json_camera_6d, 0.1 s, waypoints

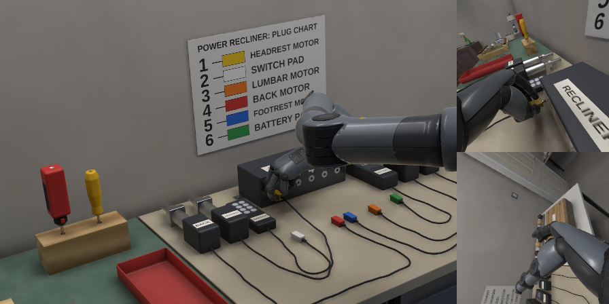R 756 -206 1410, -69 -29 67, 68 6 73, 96, tips 17 -13 122, 29 106 123, 6 107 125, -18 107 121. L 123 97 1671, -19 79 58, 84 -17 51, 10, tips 17 -34 123, 25 -60 125, 6 -61 124, -14 -43 56. Camera 754, -7 -93 -36
{"right": {"position": [0.756, -0.206, 1.410], "rotation": [0.251, -0.956, -0.150, 0.682, 0.064, 0.728], "gripper": 0.096, "thumb": [0.017, -0.013, 0.122], "index": [0.029, 0.106, 0.123], "middle": [0.006, 0.107, 0.125], "ring": [-0.018, 0.107, 0.121]}, "left": {"position": [0.123, 0.097, 1.671], "rotation": [-0.509, -0.582, 0.635, 0.840, -0.174, 0.514], "gripper": 0.010, "thumb": [0.017, -0.034, 0.123], "index": [0.025, -0.060, 0.125], "middle": [0.006, -0.061, 0.124], "ring": [-0.014, -0.043, 0.056]}}

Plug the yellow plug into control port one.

{"right": {"position": [0.755, -0.206, 1.410], "rotation": [0.251, -0.956, -0.151, 0.682, 0.064, 0.729], "gripper": 0.096, "thumb": [0.017, -0.013, 0.122], "index": [0.029, 0.106, 0.124], "middle": [0.006, 0.107, 0.125], "ring": [-0.018, 0.107, 0.121]}, "left": {"position": [0.120, 0.095, 1.679], "rotation": [-0.527, -0.592, 0.609, 0.824, -0.181, 0.537], "gripper": 0.000, "thumb": [0.021, -0.062, 0.111], "index": [0.024, -0.044, 0.119], "middle": [0.006, -0.048, 0.118], "ring": [-0.013, -0.043, 0.056]}}
